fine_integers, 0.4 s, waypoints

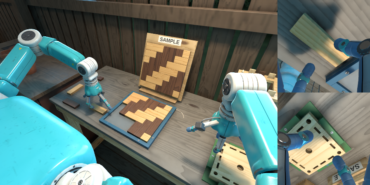R 387 -467 152, 0 1 -100, 100 8 0, 43, tips 0 -28 123, 93 0 112, 0 28 123, -94 0 110. L 390 105 50, 0 0 -100, 100 1 0, 43, tips 0 28 123, 92 0 112, 0 -28 123, -96 0 109. Base. Camera 7 -444 588, 65 47 -60, 56 -83 -4
38745,-46731,15239,-21337,-23056,-109,4266,0,-2819,12326,9279,0,11156,0,2786,12298,-9448,0,11014,38993,10549,4984,-22138,-22279,-60,4262,0,2778,12271,9241,0,11187,0,-2824,12347,-9566,0,10887,0,0,0

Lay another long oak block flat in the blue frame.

39135,-46949,15039,-21308,-23029,-52,4328,0,-2775,12320,9628,0,10831,0,2843,12333,-9669,0,10798,39436,10609,4784,-22103,-22258,-6,4305,0,2781,12267,9639,0,10812,0,-2804,12336,-9543,0,10917,-249,-15,136
